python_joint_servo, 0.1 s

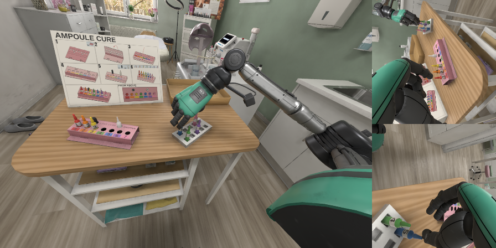R joints 60 72 -29 117 110 -80 -81, 469 -226 927, 44 6 -90, -36 93 -11, 24, tips 15 28 125, 24 67 126, 6 66 125, -10 40 66, -22 39 59. L joints 123 80 -93 95 136 -73 -108, 539 314 1007, 59 -21 -78, 32 95 -1, 61, tips 15 5 124, 15 -99 126, 6 -44 74, -10 -40 66, -21 -39 60. Torso joints 152. Base. Head -30 28. Camera 188 -45 1198, 63 -44 -65, -48 -87 12
right.servo_j([1.042, 1.255, -0.512, 2.050, 1.921, -1.402, -1.406])
right.gripper.move(0.024)
right.move_thumb(0.015, 0.028, 0.125)
right.move_index(0.024, 0.067, 0.126)
right.move_middle(0.006, 0.066, 0.125)
right.move_ring(-0.010, 0.040, 0.066)
right.move_little(-0.022, 0.039, 0.059)
left.servo_j([2.144, 1.401, -1.626, 1.657, 2.377, -1.277, -1.878])
left.gripper.move(0.061)
left.move_thumb(0.015, 0.005, 0.124)
left.move_index(0.015, -0.099, 0.126)
left.move_middle(0.006, -0.044, 0.074)
left.move_ring(-0.010, -0.040, 0.066)
left.move_little(-0.021, -0.039, 0.060)
torso.move(0.152)
base.move(0.000, 0.000, 0.000)
head.move(-0.520, 0.490)

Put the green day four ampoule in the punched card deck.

right.servo_j([0.940, 1.396, -0.465, 2.085, 1.996, -1.331, -1.476])
right.move_ring(-0.010, 0.040, 0.065)
right.move_little(-0.021, 0.039, 0.058)
left.servo_j([2.145, 1.400, -1.625, 1.655, 2.377, -1.277, -1.878])
left.move_thumb(0.015, 0.006, 0.124)
left.move_index(0.015, -0.099, 0.125)
